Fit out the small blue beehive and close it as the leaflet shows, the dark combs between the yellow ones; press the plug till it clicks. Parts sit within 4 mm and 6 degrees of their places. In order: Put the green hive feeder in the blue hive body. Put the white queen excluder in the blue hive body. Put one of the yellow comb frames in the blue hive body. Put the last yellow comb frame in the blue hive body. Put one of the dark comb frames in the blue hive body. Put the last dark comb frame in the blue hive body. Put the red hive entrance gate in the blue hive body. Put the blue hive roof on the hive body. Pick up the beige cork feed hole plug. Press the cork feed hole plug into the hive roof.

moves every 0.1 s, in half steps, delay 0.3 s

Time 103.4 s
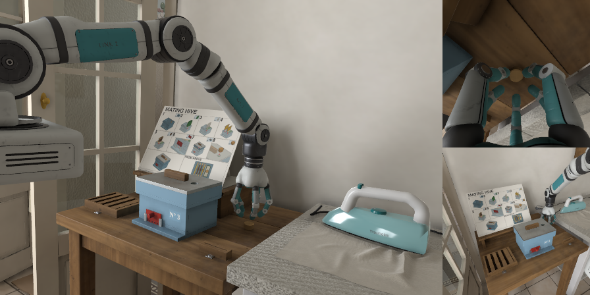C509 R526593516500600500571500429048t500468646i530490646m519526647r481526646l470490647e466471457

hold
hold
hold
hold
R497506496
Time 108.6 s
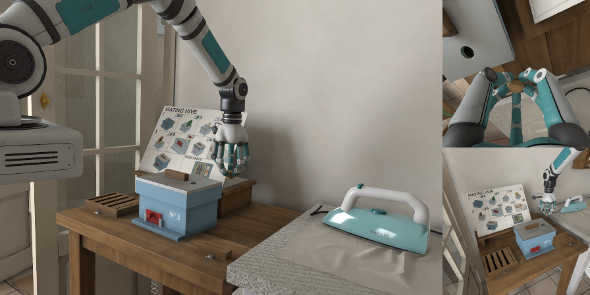C509 R506558514502600501594499467027t500479646i520493646m513518646r487518645l479493646e451438450

R422508490500474502500
R446518492498482502500
R473524496498492502500
R491516497
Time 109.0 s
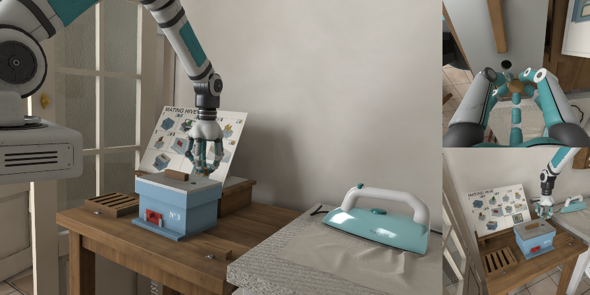C509 R486556512501600501600499491027t500479646i520493646m513518646r487518645l479493646e441429448

hold
hold
hold
hold
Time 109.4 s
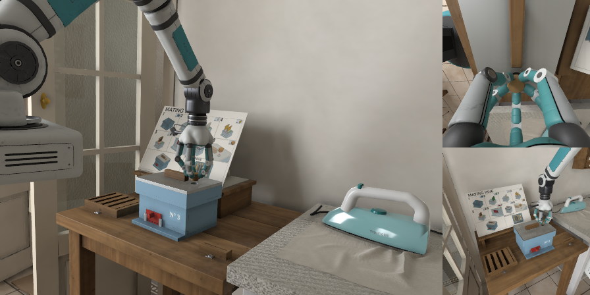C509 R481561512500600500600500498027t500479646i520493646m513518646r487518645l479493646e439429449

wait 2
R500504498
R500508498t500521488m482476481r515478484
R500510498
R500508498
R500508498
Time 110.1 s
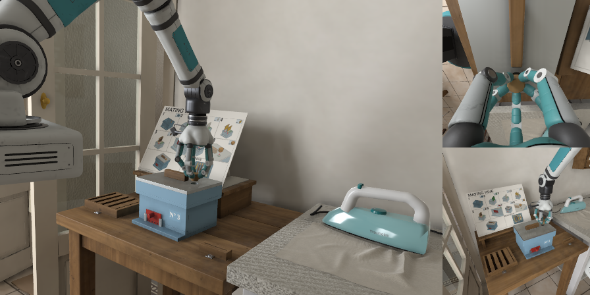C509 R481561512500600500600500497027t500479646i520493646m513518646r487518645l479493646e439429449

R500508498
hold
hold
hold
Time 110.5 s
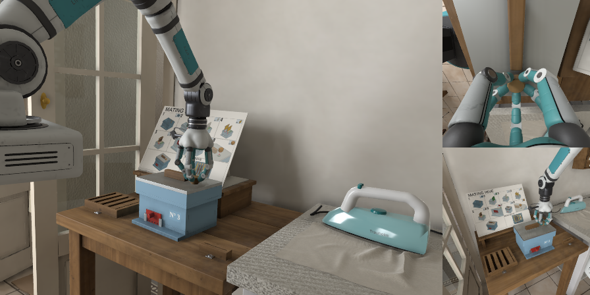C509 R481564512500600500600500497027t500479646i520493646m513518646r487518645l479493646e440430450

R499502496t500529480i463512470m476468468r522469472l538512470
R500506498t500533475i459514462m473464460r525465464l542513462
R500510498t500534475i458514462
R499514496m473463460l543513462
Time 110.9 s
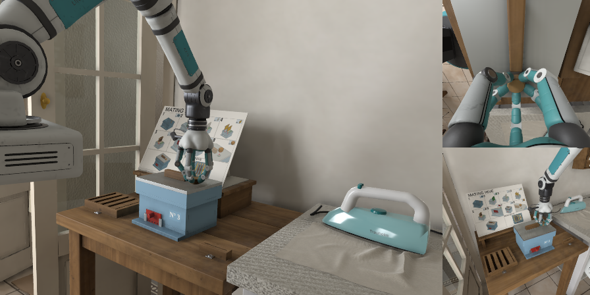C509 R481564512500600500600500497027t500479646i520493646m512518646r487518645l479493646e440431451

R499518496t500533475i459513463
R499522496i458513462m474463461r526465463l542514462
R499526496
R499530496
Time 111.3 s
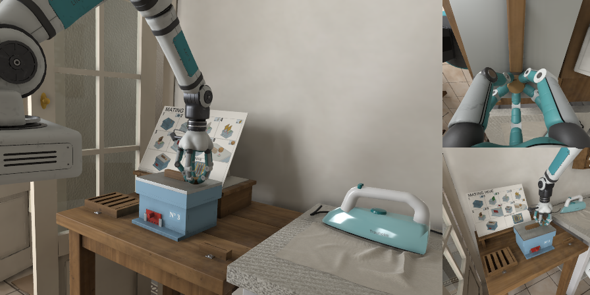C509 R481565512500600501600500497027t500480645i520494645m512518645r487518645l480493645e441431451

R499532496
R499532496
hold
hold
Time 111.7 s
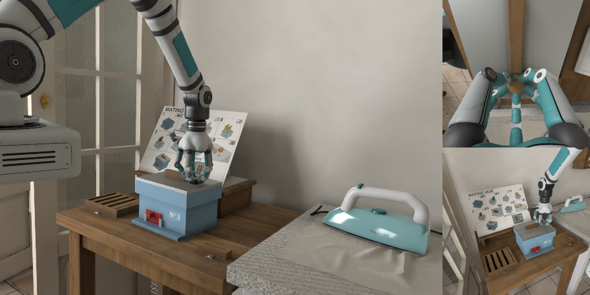C509 R481565512500600501600500497026t500480645i519494645m512518645r487518645l480494645e441432451

R501524496
R501516496
R499508496
R499500496
R501496496
R501492496
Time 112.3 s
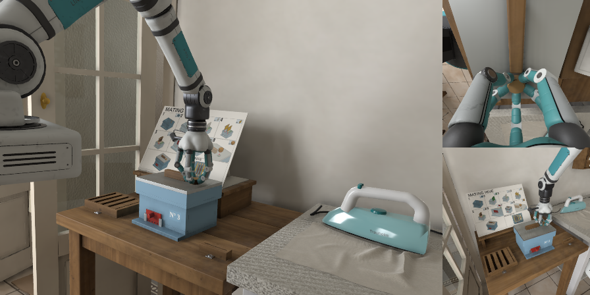C509 R481565512500600501600500497027t500480645i520494645m512518645r487518645l480494645e441432451

R499490496
R499490496
R500492498
hold
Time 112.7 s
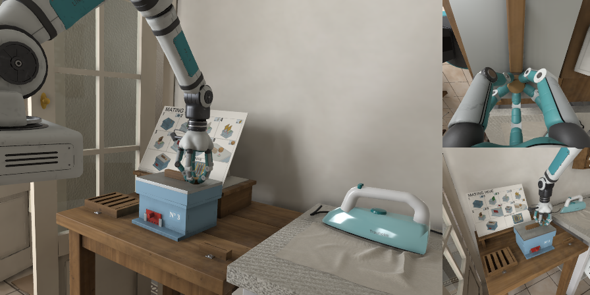C509 R481565512500600500600500497027t500480645i520494645m512518645r487518645l480494645e440431451

R500494498
hold
hold
hold
hold
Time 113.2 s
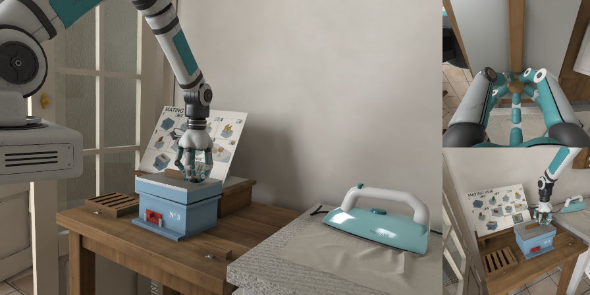C509 R481564512500600500600500497027t500480645i520494645m512518645r487518645l480494645e440430450

hold
hold
R501500496
R501504496
R499506496
R500504498
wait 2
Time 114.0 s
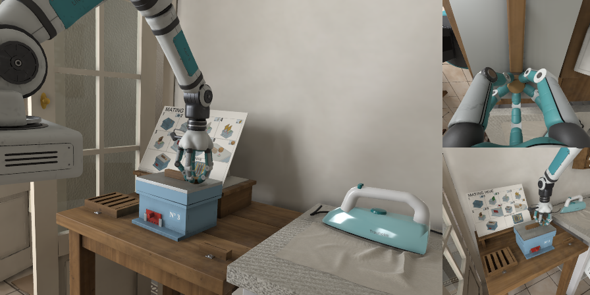C509 R481565512500600500600500497027t500480645i520494645m512518645r487518645l480494645e440431451

Rt500518490i475508484m484478484r515479485l525508485
R500498498t500499500i499500500m500499500r500499500l501500500
Ri501500500m500500501r500500501l500501500
R499498496m500500499r500500499l500500499
Rt500500499i500500499m500500499r500500499
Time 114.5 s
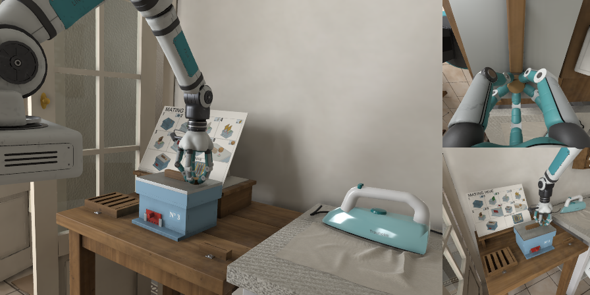C509 R481565512500600501600500497027t500479645i520494646m512518646r487518645l479494646e440431451

R500494498i500500499m500500499r500500499l500500499
R500478498t500496499i504499499m503503499r498503499l496499499
R497460496t500490500i510497500m506508500r495508500l491497500
R494444489506500497500t500487501i513496501m508510501r492510501l488496501
R491436483511500492500t500487501i513495501m508510501r492511501l488496501
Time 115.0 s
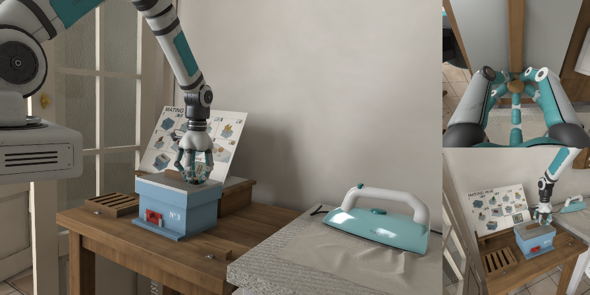C509 R481565512500600500600500497032t500477645i522493646m514520646r485520646l477493646e440431451

R486440478518500487500t500488501i512496501m507509501r492510501l488496501
R484448472524500484500t500489500i511496500m507509500r493510500l489496500
R481454469526500484500t500491500i509497500m506508500r494508500l490496500
R481460467528500482500t500494500i506498500r497505500
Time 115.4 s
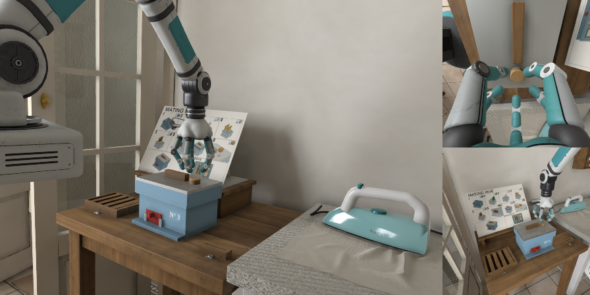C509 R480554511503600505600498497056t500464646i534489646m521529646r479529646l466490646e436423444

R481462467528500482500l497499500
R479462469528500484500
R481464469526500484500
R483468470524500484500
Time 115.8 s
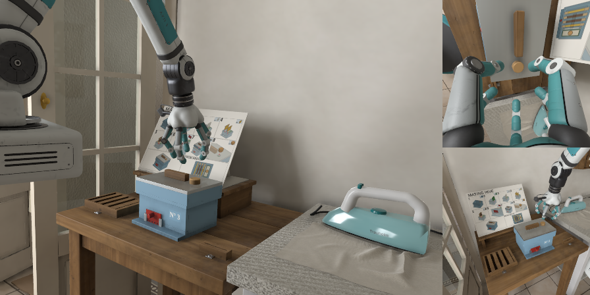C509 R476543505516596524599485496080t500452646i545486646m528538647r472539646l454485646e426412429

R485476482519498489500
R490484489511498494500
R497490490507500495500
R500494490
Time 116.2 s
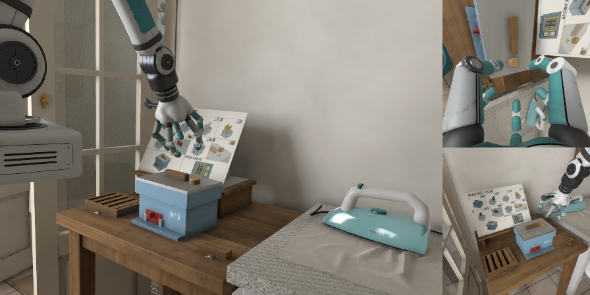C509 R472535500527586543596474491082t500451646i546485646m529539647r472540646l454485646e417406416

R501496494502500500500
hold
hold
hold
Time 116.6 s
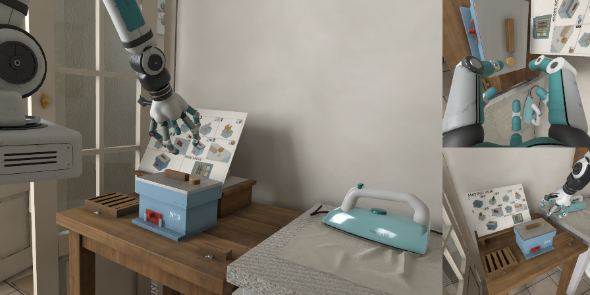C509 R471533498531582548595470490082t500451646i546485646m529539647r472540646l454485646e414405412

R500498498500500500500
hold
hold
hold
